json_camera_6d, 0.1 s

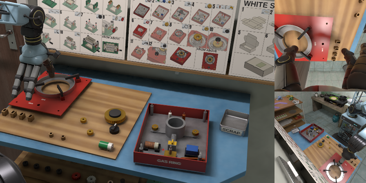R -387 -34 1393, -1 85 52, -32 50 -81, 147, tips 0 -87 176, 30 124 157, 0 84 178, -30 125 157. Camera 857, 0 -84 -55
{"arm": {"position": [-0.387, -0.034, 1.393], "rotation": [0.949, 0.171, -0.266, -0.316, 0.495, -0.809], "gripper": 0.147, "thumb": [0.000, -0.087, 0.176], "index": [0.030, 0.124, 0.157], "middle": [0.000, 0.084, 0.178], "ring": [-0.030, 0.125, 0.157]}}

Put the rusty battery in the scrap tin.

{"arm": {"position": [-0.345, -0.021, 1.372], "rotation": [0.952, 0.165, -0.259, -0.307, 0.497, -0.812], "gripper": 0.130, "thumb": [0.000, -0.077, 0.176], "index": [0.030, 0.124, 0.157], "middle": [0.000, 0.074, 0.178], "ring": [-0.030, 0.124, 0.158]}}
